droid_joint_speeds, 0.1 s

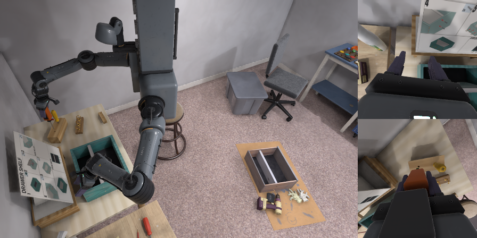R joints 92 11 -111 39 -66 9 129, 716 -203 1142, 24 -3 -97, -11 -99 0, 46. L joints 81 79 -109 130 -39 -50 -49, 451 362 1116, 63 13 -77, 21 -98 0, 60. Torso joints 786. Base. Camera 94 968 2222, -16 -67 -72, -98 18 5

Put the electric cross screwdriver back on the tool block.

[-0.06, -0.03, -0.02, -0.08, 0.07, 0.00, -0.02, 0.61, 0.00, 0.00, 0.00, 0.00, 0.00, 0.00, 0.00, 0.36, 0.000, 0.000, 0.000, 0.00]
